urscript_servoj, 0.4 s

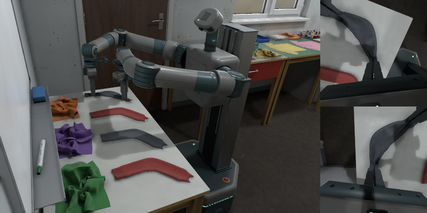R joints 101 44 -97 95 -83 90 -124, 641 -281 795, 0 0 -100, 10 99 0, 3. L joints 101 -5 -92 92 100 -87 34, 483 -172 794, 1 0 -100, -89 -45 -1, 3. Torso joints 478. Base. Camera 865 1065 1469, -39 -78 -49, -91 42 5
servoj([1.7649, 0.7728, -1.6997, 1.6514, -1.4403, 1.5651, -2.1698]) # right
rq_move(248) # right
servoj([1.7562, -0.0950, -1.6109, 1.6053, 1.7450, -1.5107, 0.5886]) # left
rq_move(248) # left
set_torso([0.478])
set_base([0.000, 0.000, 0.0000])

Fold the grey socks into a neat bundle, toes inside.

servoj([1.7922, 0.7662, -1.6961, 1.6458, -1.4163, 1.5839, -2.1684]) # right
rq_move(252) # right
servoj([1.7772, -0.0866, -1.5913, 1.6079, 1.7670, -1.5292, 0.5858]) # left
rq_move(253) # left
set_base([0.000, 0.000, -0.0003])
